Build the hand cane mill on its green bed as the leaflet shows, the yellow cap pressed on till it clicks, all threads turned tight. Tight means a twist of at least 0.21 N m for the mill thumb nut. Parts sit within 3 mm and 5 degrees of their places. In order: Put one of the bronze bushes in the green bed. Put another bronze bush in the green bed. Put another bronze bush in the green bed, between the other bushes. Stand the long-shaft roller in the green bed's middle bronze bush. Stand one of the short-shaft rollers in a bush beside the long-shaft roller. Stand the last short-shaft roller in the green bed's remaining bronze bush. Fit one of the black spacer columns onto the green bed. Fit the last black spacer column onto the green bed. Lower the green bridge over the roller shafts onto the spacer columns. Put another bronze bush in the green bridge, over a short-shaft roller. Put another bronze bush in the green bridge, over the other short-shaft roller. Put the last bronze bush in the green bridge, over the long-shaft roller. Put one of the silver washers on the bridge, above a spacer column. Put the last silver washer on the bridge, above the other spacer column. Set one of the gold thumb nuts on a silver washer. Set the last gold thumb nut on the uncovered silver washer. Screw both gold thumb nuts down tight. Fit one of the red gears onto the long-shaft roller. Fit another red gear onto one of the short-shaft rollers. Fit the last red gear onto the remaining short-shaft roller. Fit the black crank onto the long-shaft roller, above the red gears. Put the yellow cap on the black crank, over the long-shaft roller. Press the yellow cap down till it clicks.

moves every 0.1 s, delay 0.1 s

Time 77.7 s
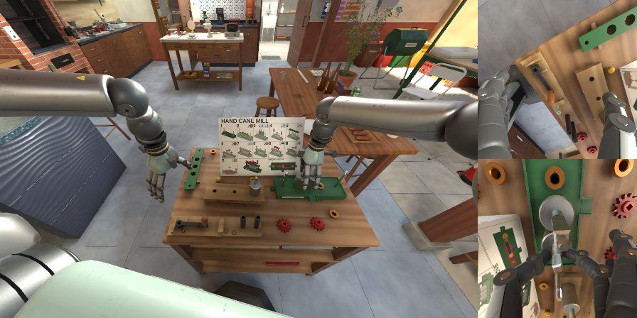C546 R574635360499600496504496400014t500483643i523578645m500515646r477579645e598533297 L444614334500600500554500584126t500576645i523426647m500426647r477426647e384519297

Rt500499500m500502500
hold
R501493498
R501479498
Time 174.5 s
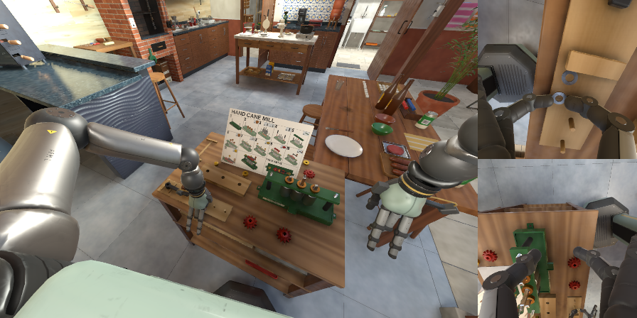C546 R600610300500600500463500407045t500467645i523600631m500531647r477601631e640523241 L462667332500600500528500596013t500518629i523402633m500488630r477403634e403552322

Li500506505r500507505
Li500504503
hold
Lr500503502
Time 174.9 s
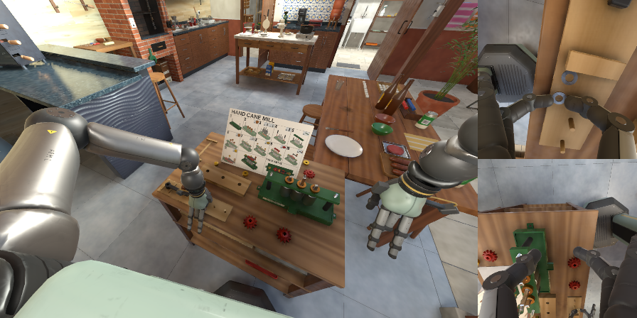C546 R600610300500600500463500407045t500467645i523600631m500531647r477601631e640524241 L462667332500600500528500596013t500518629i523408638m500487631r477411640e402552322

Lr500504502
hold
L500500500
Lr500503502
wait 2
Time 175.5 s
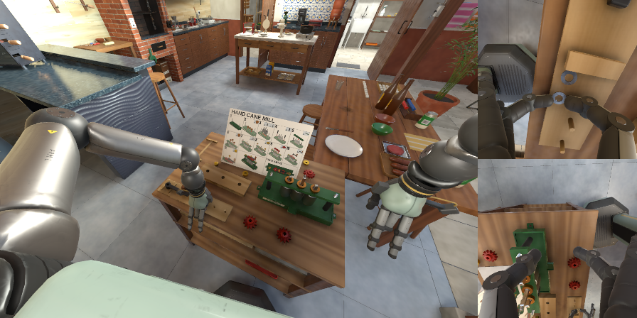C546 R600610300500600500463500407045t500467645i523600631m500531647r477601631e640523241 L462667332500600500528500596013t500518629i523408638m500487631r477416642e403552322

L499496500
L499492500m500507497r500500499
L499491499
L500490499
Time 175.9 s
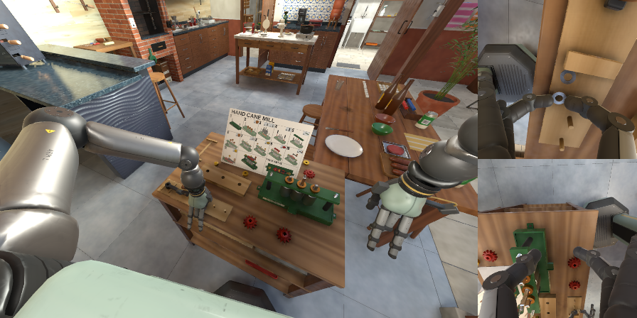C546 R600610300500600500463500407045t500467645i523600631m500531647r477601631e640523241 L462665332500600500528500596013t500518629i523408638m500488631r477418643e402551322

L503483500r500501500
L509476502500501500500
L523474507
L537477511500501500500e534486516
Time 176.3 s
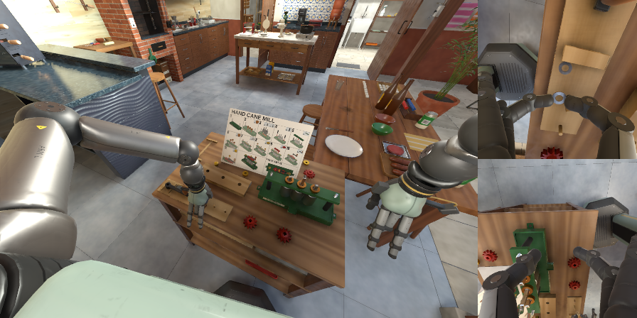C546 R600610300500600500463500407045t500467645i523600631m500530647r477601631e640523241 L465657334500600500529500596013t500518629i523408638m500488631r477418643e405546323

L543478514500502500500
L545478514500502500500
L544478513500501500500
L544477514500502500500
